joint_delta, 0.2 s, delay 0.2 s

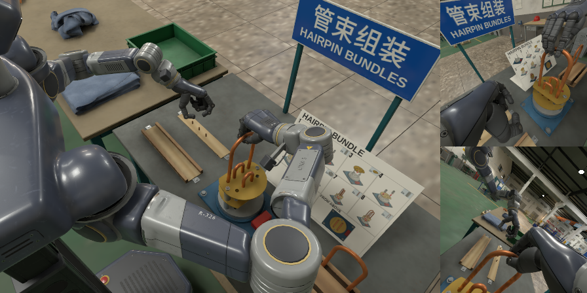R joints 57 95 -102 81 -15 65 88, 476 -139 342, -1 48 -88, -1 88 48, 0, tips 16 38 125, 21 52 126, 4 52 124, -12 52 122, -28 50 109. L joints 50 66 -81 111 65 -63 44, 459 49 282, -15 -40 -90, -94 35 0, 11, tips 18 -29 106, 18 -65 108, 6 -43 74, -10 -40 66, -22 -39 60. Torso joints 731. Base. Camera 71 -527 942, 42 50 -76, 77 -63 1

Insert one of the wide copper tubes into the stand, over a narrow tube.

R492498492502493489501500t503516495i499495498m500501500r500499499l500500500 Lt500500500i500500500m500500500r500500500l500500499 B500500500
